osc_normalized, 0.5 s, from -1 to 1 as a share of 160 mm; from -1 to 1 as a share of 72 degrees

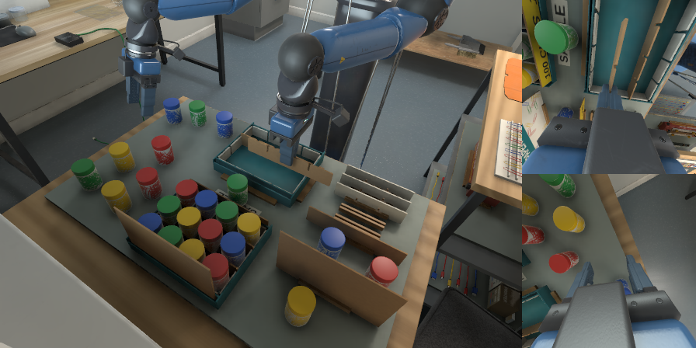R 513 -332 114, 28 -7 -96, -26 -97 0, 62. L 461 62 101, 0 1 -100, -100 0 0, 2. Base. Camera 899 249 546, -59 -34 -73, -53 85 4

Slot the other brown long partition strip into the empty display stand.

[0.000, 0.000, 0.000, 0.000, 0.000, 0.000, -0.32, -0.049, -0.343, -0.078, 0.000, 0.000, 0.000, 1.00, 0.000, 0.000, 0.000]
